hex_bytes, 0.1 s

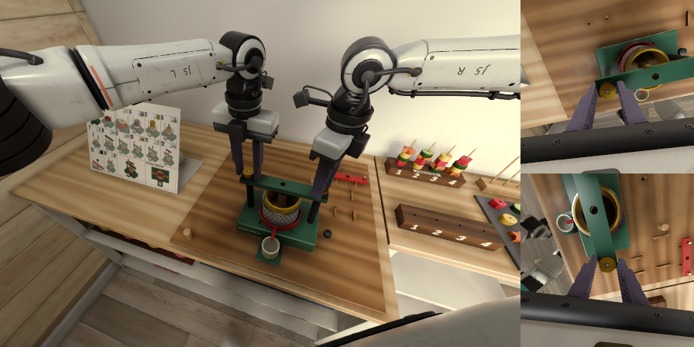R 145 339 293, 0 100 1, 64 -1 76, 38. L -30 341 349, 0 100 0, 92 0 -38, 38. Base. Head -14 45. Camera 550, 0 71 71, 100 0 0

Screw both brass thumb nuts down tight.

8008008007FC7F8534B408008008007FE800525B48800800800800800
